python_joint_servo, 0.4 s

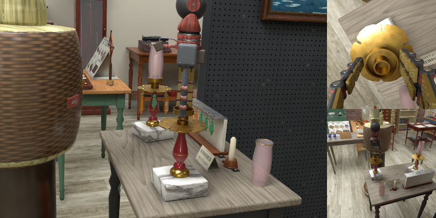R joints -17 14 54 92 -2 21 9, 473 134 255, 0 -1 -100, -17 98 -1, 68. Torso joints 473. Base. Camera 683 -865 524, -25 93 -26, 96 27 6
arm.servo_j([-0.299, 0.241, 0.941, 1.603, -0.029, 0.359, 0.152])
arm.gripper.move(0.068)
torso.move(0.473)
base.move(0.000, 0.000, 0.000)

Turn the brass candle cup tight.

arm.servo_j([-0.303, 0.248, 0.925, 1.623, -0.049, 0.335, -0.736])
